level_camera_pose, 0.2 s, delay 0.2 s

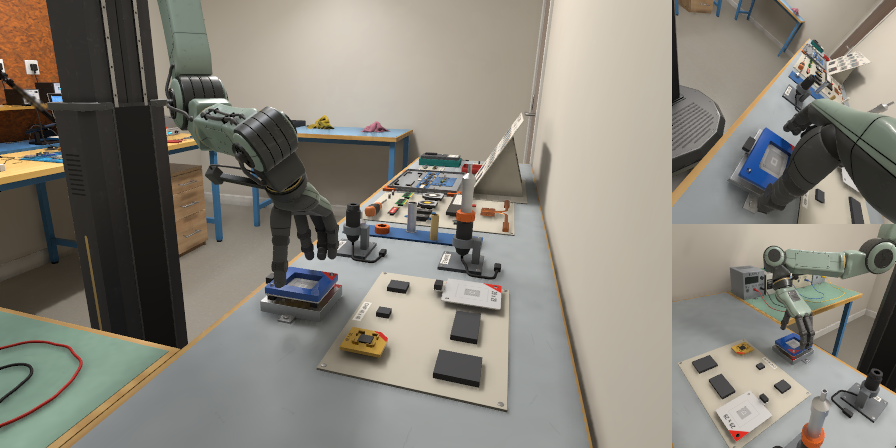R -65 309 760, 2 100 -1, 37 0 93, 115, tips 20 -12 147, 27 120 151, 5 125 150, -17 125 146. Base. Camera 381, 0 30 96, 100 0 0
R484577440502600499537500593115t500500500i500500500m500500500r500500500 B500500500

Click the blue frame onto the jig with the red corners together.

R489562434500600499568500574115i500505499m500501500r500501500
